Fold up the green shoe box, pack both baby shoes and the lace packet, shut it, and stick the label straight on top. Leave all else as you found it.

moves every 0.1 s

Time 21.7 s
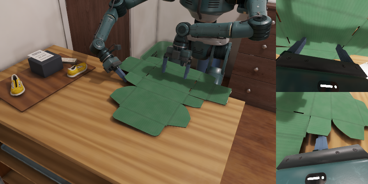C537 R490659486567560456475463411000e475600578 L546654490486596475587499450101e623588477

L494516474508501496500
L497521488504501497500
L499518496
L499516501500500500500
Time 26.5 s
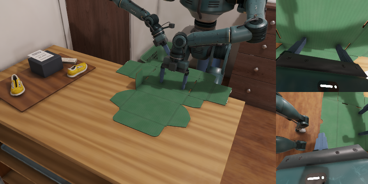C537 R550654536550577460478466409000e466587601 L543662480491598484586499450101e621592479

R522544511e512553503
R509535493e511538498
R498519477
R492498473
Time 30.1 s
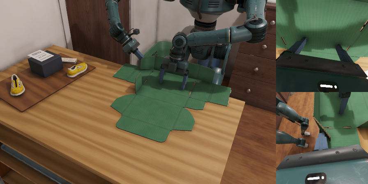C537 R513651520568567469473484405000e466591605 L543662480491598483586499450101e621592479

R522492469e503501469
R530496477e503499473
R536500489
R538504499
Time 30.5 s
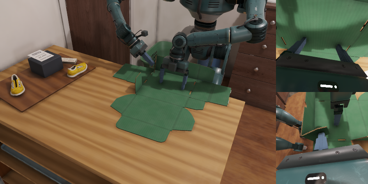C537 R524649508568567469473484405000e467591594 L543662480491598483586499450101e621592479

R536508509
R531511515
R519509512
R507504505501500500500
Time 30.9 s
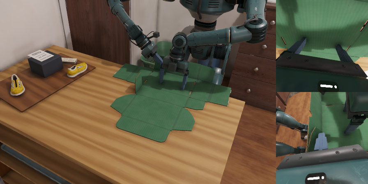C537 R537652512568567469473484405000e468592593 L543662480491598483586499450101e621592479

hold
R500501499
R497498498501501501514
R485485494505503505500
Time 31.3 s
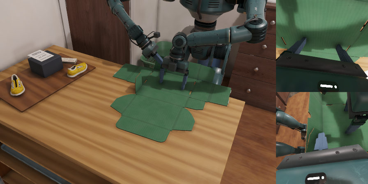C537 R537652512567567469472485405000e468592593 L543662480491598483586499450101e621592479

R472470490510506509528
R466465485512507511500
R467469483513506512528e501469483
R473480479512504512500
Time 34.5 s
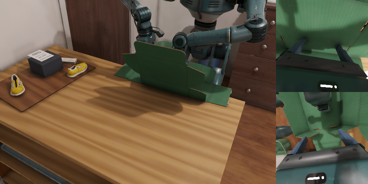C537 R517639504517598495459503409105e474568571 L543662480491598484586499449101e621592479

R497519496
R497520497505500499468
R497521496505500498500
R497521496505500498463
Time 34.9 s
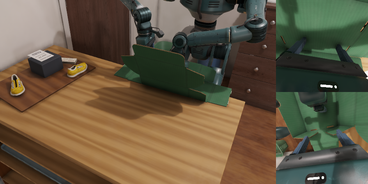C537 R516640501515598492458499409086e474568570 L543662480491598484586499449101e621592479

R497521497504499499500
R497522497502500500477
R497523497500500500500
R497522497500500500500
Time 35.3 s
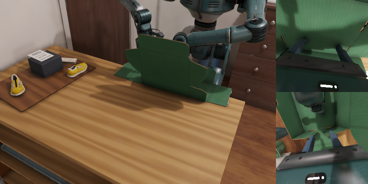C537 R516641500514598488459495409050e474569570 L543662480491598483586499449101e621592479

R497522498502500500500
hold
hold
R498510499
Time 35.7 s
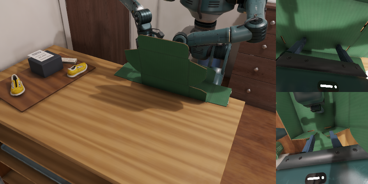C537 R516642500513598486459493409050e474569571 L543662480491598483586499449101e621592479

R499499499
R500488499
R501479499502500498513
R498480493503501498500e504490495
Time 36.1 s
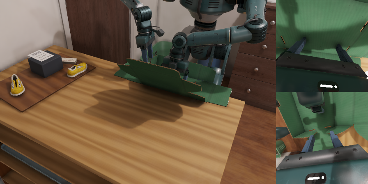C537 R516637500514598489459496409057e474567571 L543662480491598484586499449101e621592479

R494489487506501497524e508495487
R492497482508501497500e511500482
R490502480508502496523
R489504478508502497500
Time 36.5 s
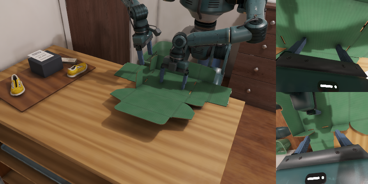C537 R513634494518598498457506410089e478567564 L543662480491598484586499449101e621592479

R488506475507501497518
R486511470506501497500
R485517470505501498500
R493520487
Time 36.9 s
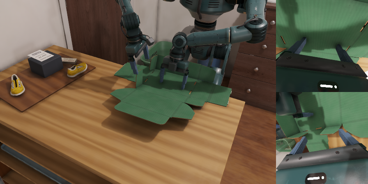C537 R507638483523597507456517412107e487573552 L543662480491598484586499449101e621592479

R503517508501500500500
R509505522501500499500e485495516
R511494525
R514494530503500499500
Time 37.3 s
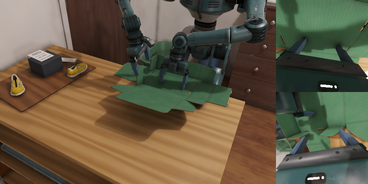C537 R510639488523597507456517412108e483572556 L543662480491598484586499449101e621592479

R515498532505500498500
R515505533
R514511532
R512515528
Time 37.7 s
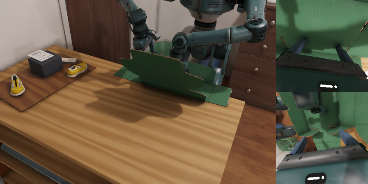C537 R516637500524597508457518412107e477570565 L543662480491598484586499449101e621592479

R509517523503500500500e494502509
R505519514498500502497e495500508
R501519507493500504487
R498515500493500503500
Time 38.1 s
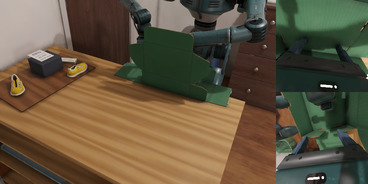C537 R519642506520598502456511411094e474569570 L543662480491598484586499449101e621592479

R497510496496501502490
R496508493499501501500
R496508495500500501488
R495509494
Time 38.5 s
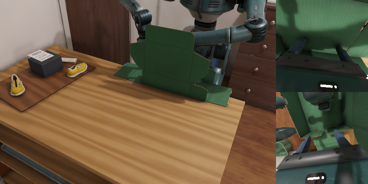C537 R518643505518598496456504410074e474569570 L543662480491598484586499449101e621592479

R496508494500500500488
R496509493499501501500
R496509494498501501489
R496512494497500502500
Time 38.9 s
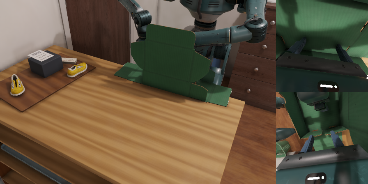C537 R517644503516598493456501410052e474570570 L543662480491598484586499449101e621592479

R496513495496500503500
R496513496497500502500
hold
hold
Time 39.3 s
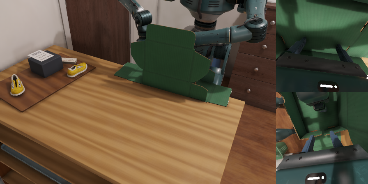C537 R517644502515598490456497410052e474570571 L543662480491598484586499449101e621592479

L509494501502497500483
L517477502503495499468
L521465499504494501500
L524467497504494504462
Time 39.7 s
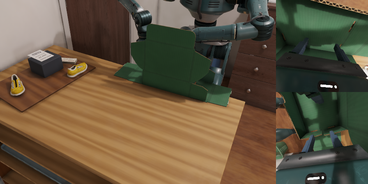C537 R517644502515598490456498410052e474570571 L548656481492599486588500453087e627588477

L531478490506494510500
L537487485507493515464
L541494481508493518500
L542496479508493520466
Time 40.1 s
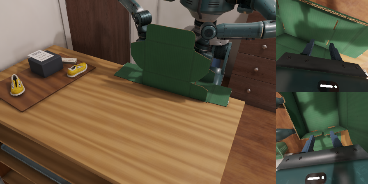C537 R517644502515598490456498410052e474570571 L561647477477597493591518462051e653587475

L542497477509492520500
L542498476509492521472
L535501472509492521500
L526504465508492521488
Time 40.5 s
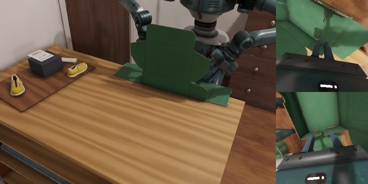C537 R517644502515598490456498410052e474570571 L579646468450587501584549475015e681589485

L511509457508492519500
L498515452507493518495
L485517455507494516500
L478516463506494514500
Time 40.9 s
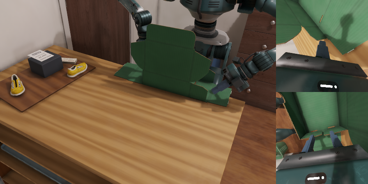C537 R517644502515598490456498410052e474570571 L582649450428570503569572490000e682596487

L474510490504496509500
L475506515
L485504533
L496504537e514492505
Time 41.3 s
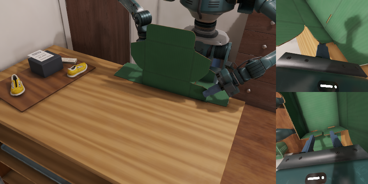C537 R517644502515598490456498410052e474570571 L573653451421561503561579497000e678600487

L498504538
L490502537
L479501533
L471501525
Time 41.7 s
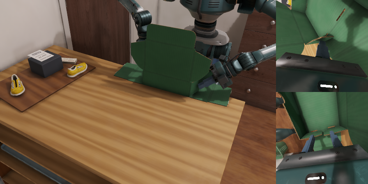C537 R517644502515598490456498410051e474570571 L570653466421561503561579497000e681597487

L465501515
L462501505
L462502492
L465502485
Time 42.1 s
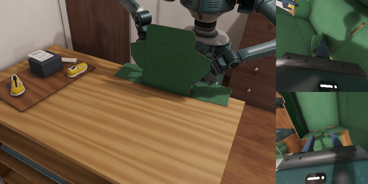C537 R517644502515598490456498410052e474570571 L555654470421562503561579497000e669600483

L477502487
hold
R498514500
hold
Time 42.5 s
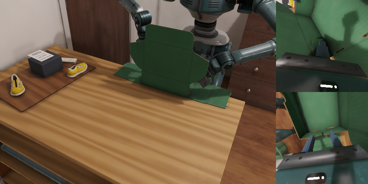C537 R517644502515598489456497410051e474570571 L549654467421562503561579497000e664601481

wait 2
L499502497
L499503497
hold
L500503497
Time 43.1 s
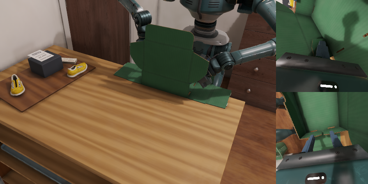C537 R517644501515598489456497410051e474570571 L549654467421561503561579497000e664601481

hold
hold
L517489497e517489502
L535476498501501499500e534481507
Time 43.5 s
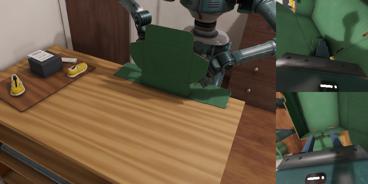C537 R517644501515598489456497410051e474570571 L552652467421561503561579497000e666600481

L545470500501503499500e542479512
L547475502502504499500e542481516
L550487506505506498500e539487519
L553498509508508497500
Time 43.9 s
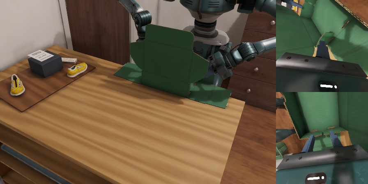C537 R517644501515598489456497410051e474570571 L571642467423563509563578496000e683592487

L554507512510509497500
L553510514510509497500
L547514522508507497500
L537518530505505497500
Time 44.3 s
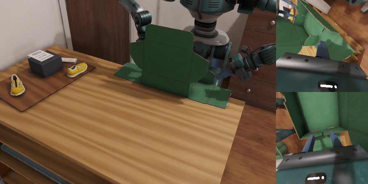C537 R517644501515598489456497410051e474570571 L593646473427564525566575499000e695589496

L519520536503503498500
L501519534
L482514519
L470509500
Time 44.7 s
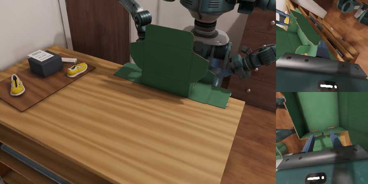C537 R517644501515598489456497410051e474570571 L596653486429564529567574499000e698590499

L467505483
L469503476e473512479
L467501477
L464500485
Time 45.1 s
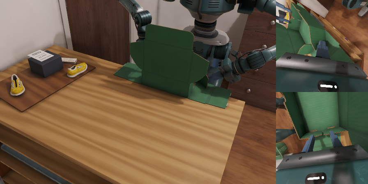C537 R517644501515598489456497410051e474570571 L582654479429564529567574499000e687595491

L463500496
L464500506
L468501517
L471501527
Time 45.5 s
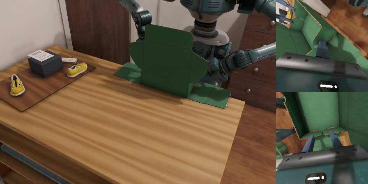C537 R517644501515598489456497410051e474570571 L570654480429565528567574499000e677599486

L481502534
L491502534e497497498
L497502523
hold
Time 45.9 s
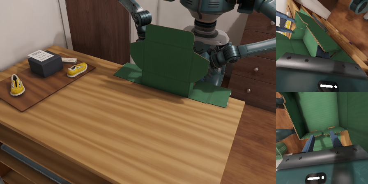C537 R517644501515598489456497410051e474570571 L564654493429564528567574498000e675598484

hold
hold
hold
hold
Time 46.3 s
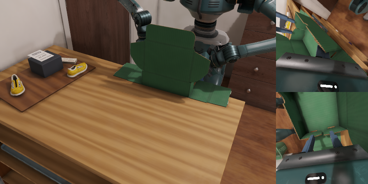C537 R517644501515598489456497410051e474570571 L563654494429564529567574498000e675598484

L512485490500499500500
L526470481501498500500
L536464475501496500500
L539471476502495499500
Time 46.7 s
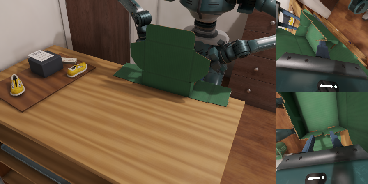C537 R517644501515598489456497410051e474570571 L572644488428564527567574501000e684593488

L544483475504492499500
L548494476506490499500
L551502476507489499500
L550503477507489499500
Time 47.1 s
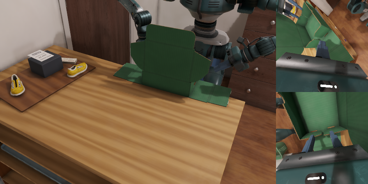C537 R517644501515598489456497410051e474570571 L592640478426563522567573515000e698586498

L550505477507488499500
L549509477506489499500
L540523480505491499500
L529537485504494499500
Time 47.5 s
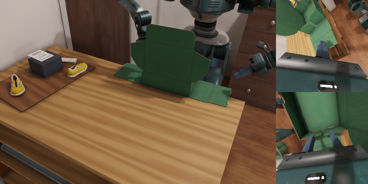C537 R517644501515598489456497410051e474570571 L612644469424563515564570531000e706581506

L517547491
L506549495
L494542500
L486530504e489513489
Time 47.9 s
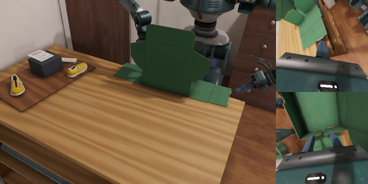C537 R517644501515598489456497410051e474570571 L616663467423563515563569534000e702587503

L481511507
L480493507
L484480504
L488475497
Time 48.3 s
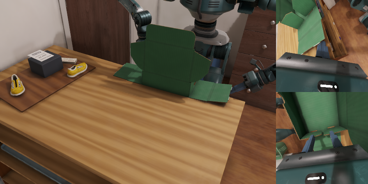C537 R517644501515598489456497410051e474570571 L609662470424563515564569534000e701588501

L487481482
L482490469
L479497462
L480498464
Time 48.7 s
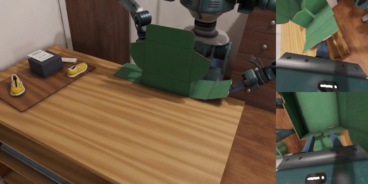C537 R517644501515598489456497410051e474570571 L602656460424563515564569534000e695590496

L487499477
L494499490
L499501498
R499514501500500501500
